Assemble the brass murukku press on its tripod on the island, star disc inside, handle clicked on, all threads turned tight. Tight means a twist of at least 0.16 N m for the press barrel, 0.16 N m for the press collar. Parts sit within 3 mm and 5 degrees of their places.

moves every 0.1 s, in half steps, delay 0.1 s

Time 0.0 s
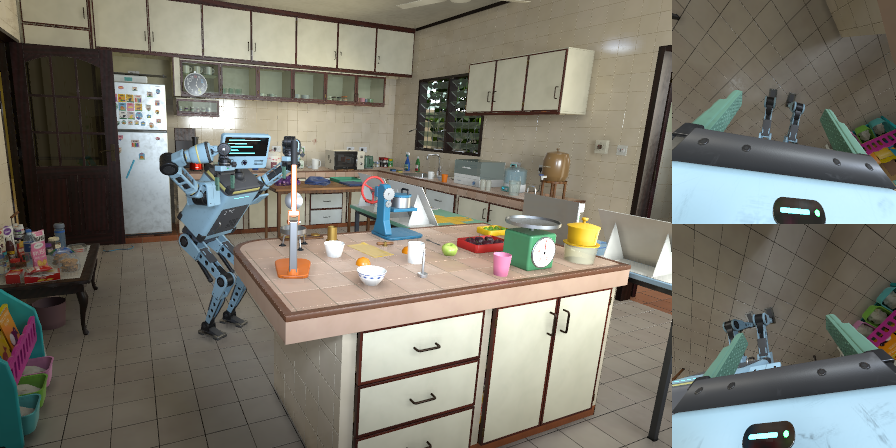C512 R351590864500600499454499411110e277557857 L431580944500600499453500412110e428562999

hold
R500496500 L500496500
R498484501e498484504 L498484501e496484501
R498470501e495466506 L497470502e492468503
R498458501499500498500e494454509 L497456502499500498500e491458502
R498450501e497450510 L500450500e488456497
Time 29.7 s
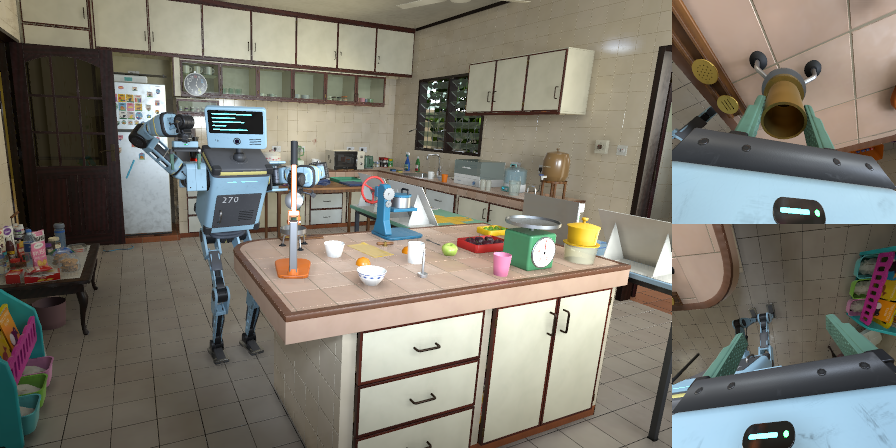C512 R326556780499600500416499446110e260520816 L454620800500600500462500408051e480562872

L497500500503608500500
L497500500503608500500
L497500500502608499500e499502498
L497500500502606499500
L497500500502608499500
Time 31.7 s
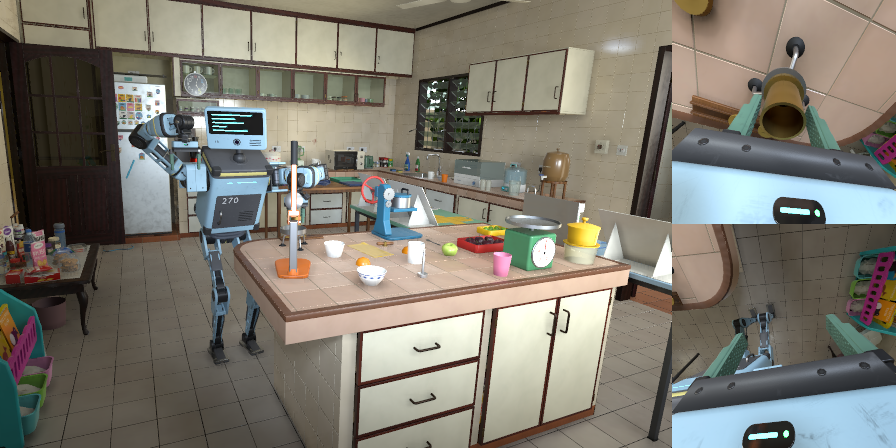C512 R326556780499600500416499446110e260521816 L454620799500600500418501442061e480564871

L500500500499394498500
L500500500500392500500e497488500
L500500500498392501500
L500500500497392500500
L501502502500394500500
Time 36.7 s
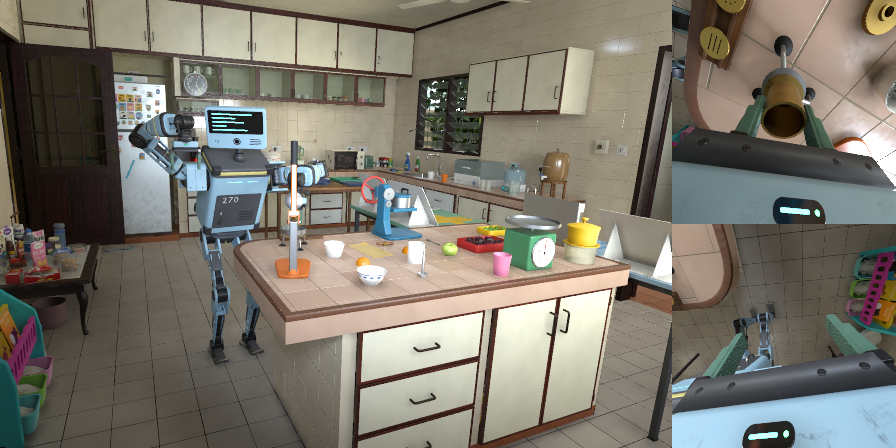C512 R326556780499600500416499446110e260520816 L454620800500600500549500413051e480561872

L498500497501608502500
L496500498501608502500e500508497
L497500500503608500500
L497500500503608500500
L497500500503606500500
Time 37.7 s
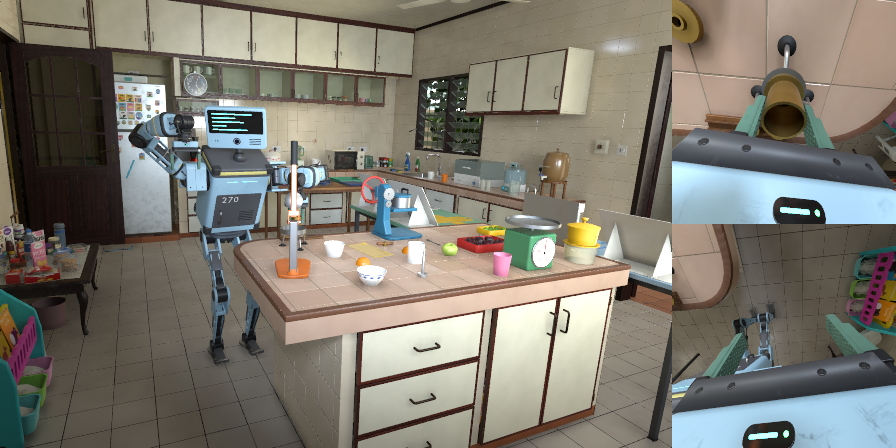C512 R326556780499600500416499446110e260520816 L454620799500600500400500492051e481566872

L497500500502562499500
L497500500502522499500
hold
hold
L497500500502500499510
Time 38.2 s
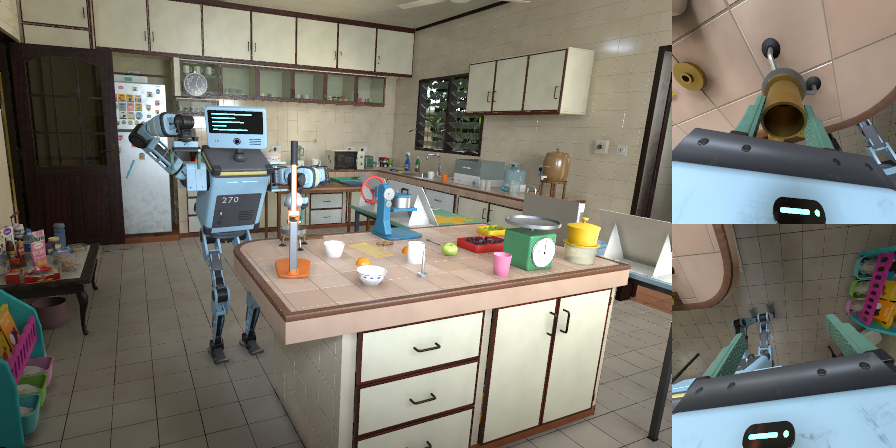C512 R326556780499600500416499446110e260520816 L454620800500600500402500520051e481566872

hold
hold
hold
L503500500500476500500
L503500500499432498500e501490504
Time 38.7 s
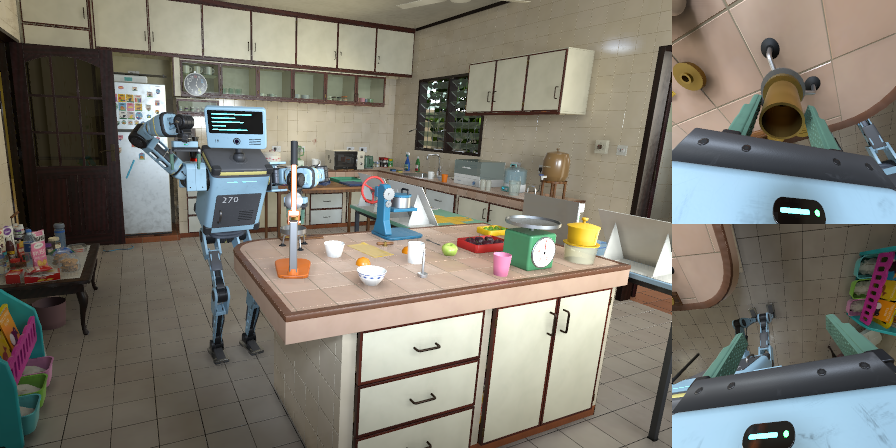C512 R326556780499600500416499446110e260520816 L454620799500600500401500514061e481566871

L500500500499402498500
L500500500500394500500
L500502500498394501500e499492498
L500500500497394500500
L500500500500392500500
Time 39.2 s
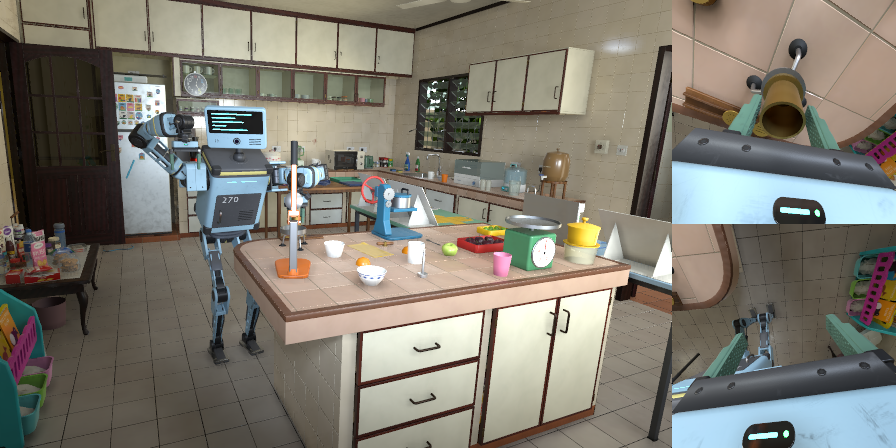C512 R326556780499600500416499446110e260520816 L454621799500600500431500427061e480564872

L500500500500392500500
L500500500500394500500e500490500
L500500500499394498500
L500500500499392498500
L498500501500392500500e497486502
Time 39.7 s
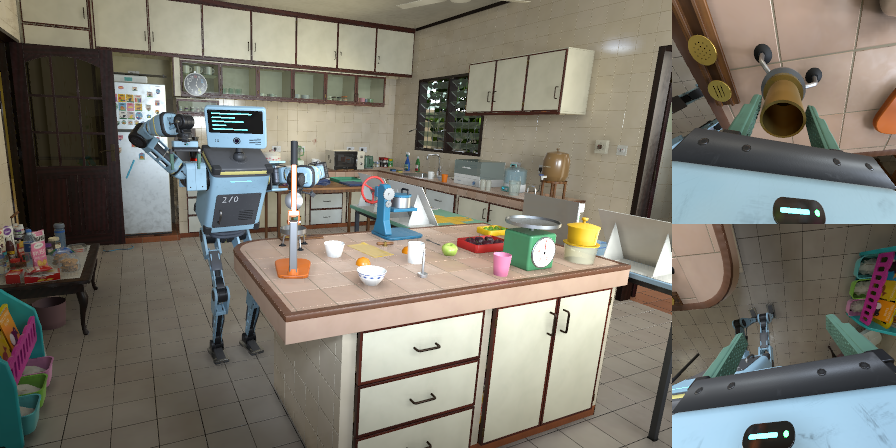C512 R326556780499600500416499446110e260520816 L454621799501600500525500403061e480562871

L500498500498394501500
L500498500497394500500
L500500500499394498500
L500500500500392500500
L500500500500392500500e494484499
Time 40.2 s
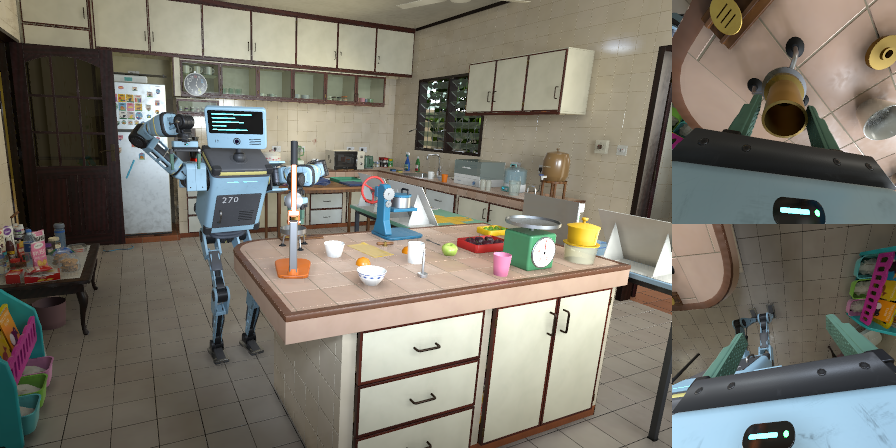C512 R326556780499600499416499446110e260520816 L454620799500600500595500468061e479559872

L500500500500394500500
L500498500499394498500
L500500500499392498500
L500500500500392500500
L500500500500394500500e493480500
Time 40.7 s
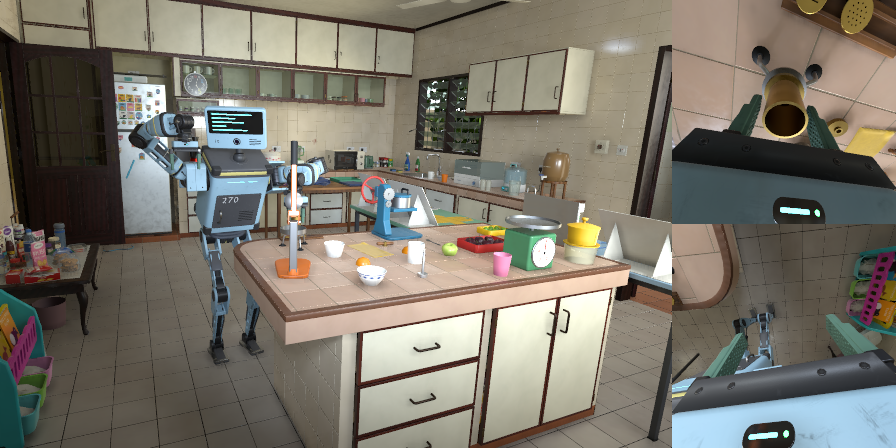C512 R326556780499600500416499446110e260520816 L454620800500600500578500563061e478555872

L502500499499394498500
L500500500499394498500
L500500500500392500500
L500498500498392501500
L500500500497394500500
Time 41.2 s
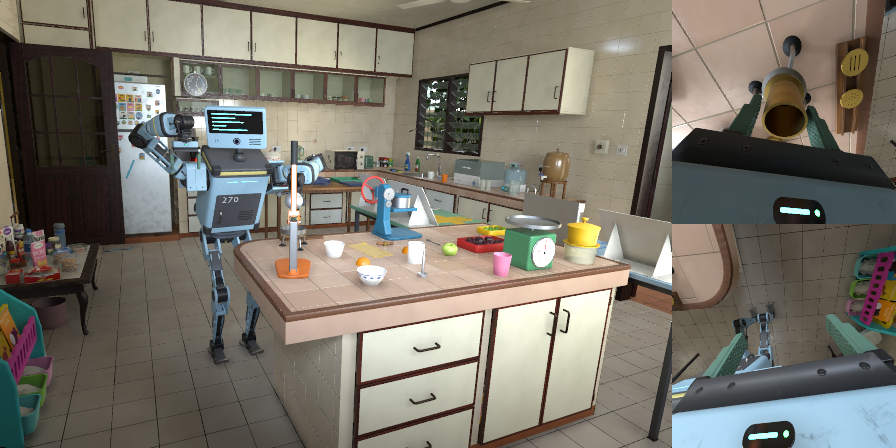C512 R326556780499600500416499446110e260520816 L454620799500600500499500600061e476552871

L500500500499394498500e489478498
L500500500500416500500
L500498500500458500500
hold
hold
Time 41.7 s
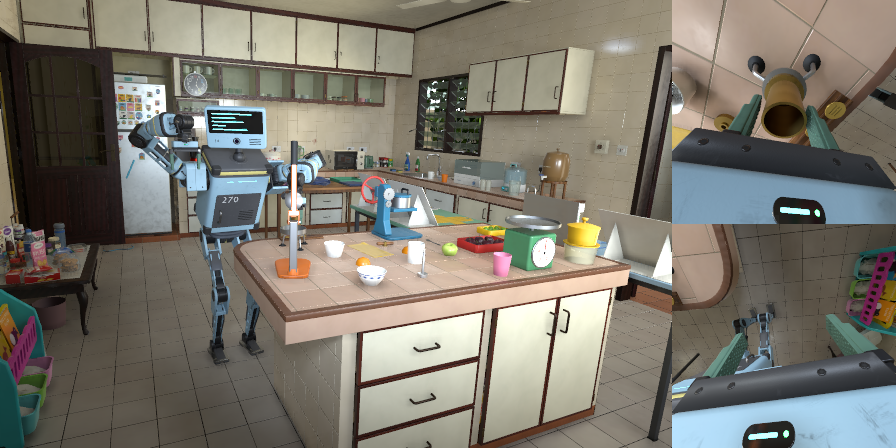C512 R326556780499600500416499446110e260520816 L454620799500600500437500577061e475548871

L500500500500502500492
hold
L500500500500500500492
hold
L502500499500500500492
